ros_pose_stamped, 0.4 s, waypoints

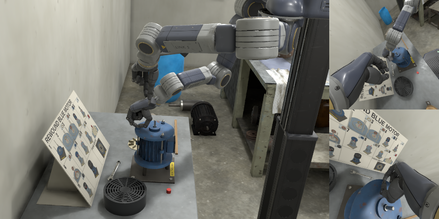R 493 -5 192, 5 -2 -100, 93 -37 5, 0, tips 16 35 106, 19 55 109, 7 45 63, -10 43 56, -22 41 51. L 446 195 423, 0 0 -100, -16 99 0, 3, tips 15 -38 125, 23 -55 125, 6 -56 125, -10 -40 66, -21 -39 59. Base. Camera 406 1308 898, -1 -90 -43, -100 -2 5
right_pose: {position: {x: 0.4927, y: -0.0052, z: 0.1924}, orientation: {x: 0.829, y: 0.559, z: 0.013, w: 0.021}}
right_gripper: {position: 0.0002}
right_thumb: {thumb_x: 0.0159, thumb_y: 0.0352, thumb_z: 0.1065}
right_index: {index_x: 0.0188, index_y: 0.0554, index_z: 0.1091}
right_middle: {middle_x: 0.0067, middle_y: 0.0453, middle_z: 0.0629}
right_ring: {ring_x: -0.0101, ring_y: 0.0427, ring_z: 0.0564}
right_little: {little_x: -0.0221, little_y: 0.0414, little_z: 0.0513}
left_pose: {position: {x: 0.4459, y: 0.1951, z: 0.4227}, orientation: {x: 0.079, y: -0.997, z: -0.001, w: 0.000}}
left_gripper: {position: 0.0030}
left_thumb: {thumb_x: 0.0154, thumb_y: -0.0378, thumb_z: 0.1248}
left_index: {index_x: 0.0233, index_y: -0.0553, index_z: 0.1253}
left_middle: {middle_x: 0.0061, middle_y: -0.0562, middle_z: 0.1250}
left_ring: {ring_x: -0.0097, ring_y: -0.0404, ring_z: 0.0657}
left_little: {little_x: -0.0211, little_y: -0.0392, little_z: 0.0593}
base: {forward: 0.0000, left: 0.0000, turn_left: 0.000}

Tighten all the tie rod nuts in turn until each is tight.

right_pose: {position: {x: 0.4938, y: -0.0063, z: 0.1898}, orientation: {x: 0.849, y: 0.527, z: 0.012, w: 0.022}}
right_gripper: {position: 0.0000}
right_thumb: {thumb_x: 0.0231, thumb_y: 0.0612, thumb_z: 0.0875}
right_index: {index_x: 0.0251, index_y: 0.0303, index_z: 0.0878}
right_middle: {middle_x: 0.0067, middle_y: 0.0453, middle_z: 0.0628}
right_ring: {ring_x: -0.0102, ring_y: 0.0428, ring_z: 0.0561}
right_little: {little_x: -0.0216, little_y: 0.0415, little_z: 0.0518}
left_pose: {position: {x: 0.4467, y: 0.1948, z: 0.4224}, orientation: {x: 0.079, y: -0.997, z: -0.001, w: 0.000}}
left_gripper: {position: 0.0031}
left_thumb: {thumb_x: 0.0153, thumb_y: -0.0379, thumb_z: 0.1248}
left_index: {index_x: 0.0234, index_y: -0.0550, index_z: 0.1247}
left_middle: {middle_x: 0.0061, middle_y: -0.0566, middle_z: 0.1253}
left_ring: {ring_x: -0.0098, ring_y: -0.0404, ring_z: 0.0658}
left_little: {little_x: -0.0208, little_y: -0.0393, little_z: 0.0593}
